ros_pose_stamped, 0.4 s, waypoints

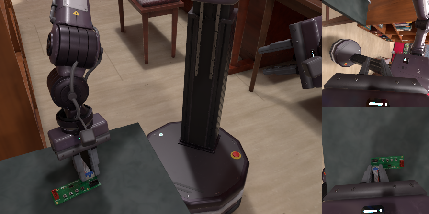R 655 -71 21, 10 13 -99, 81 -58 1, 20. L 454 237 258, -41 -73 -54, -33 -43 84, 30. Camera 1039 244 584, -73 -28 -63, -37 93 1
right_pose: {position: {x: 0.6555, y: -0.0712, z: 0.0210}, orientation: {x: -0.886, y: -0.457, z: -0.075, w: 0.033}}
right_gripper: {position: 0.0197}
left_pose: {position: {x: 0.4537, y: 0.2369, z: 0.2577}, orientation: {x: 0.840, y: -0.255, z: -0.102, w: 0.468}}
left_gripper: {position: 0.0304}

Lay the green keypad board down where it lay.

right_pose: {position: {x: 0.6557, y: -0.0720, z: 0.0210}, orientation: {x: -0.884, y: -0.460, z: -0.072, w: 0.032}}
right_gripper: {position: 0.0317}
left_pose: {position: {x: 0.4528, y: 0.2371, z: 0.2577}, orientation: {x: 0.840, y: -0.251, z: -0.105, w: 0.470}}
